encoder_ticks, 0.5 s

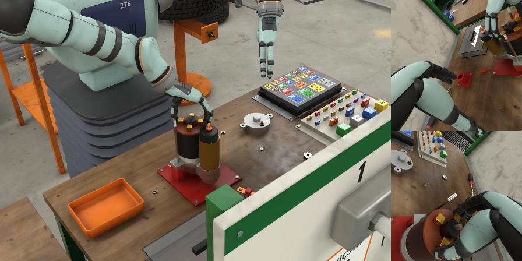R joints 119 47 -112 121 68 -39 86, 420 -2 167, 0 1 -100, 70 71 0, 58, tips 13 2 105, 18 74 105, 3 73 106. L joints 123 88 -114 124 111 -44 28, 443 213 251, 0 0 -100, -77 64 0, 81, tips 13 10 103, 18 -89 104, 3 -90 105. Torso joints 279. Base. Camera 1133 -520 795, -64 48 -60, 62 79 -3
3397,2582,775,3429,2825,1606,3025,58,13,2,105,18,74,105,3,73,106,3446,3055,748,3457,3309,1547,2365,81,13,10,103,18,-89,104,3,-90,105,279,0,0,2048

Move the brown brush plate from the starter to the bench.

3397,2582,775,3428,2825,1606,3025,37,14,22,104,17,60,105,4,65,105,3446,3055,748,3456,3310,1547,2364,81,13,10,104,18,-89,104,3,-90,105,279,0,0,2048
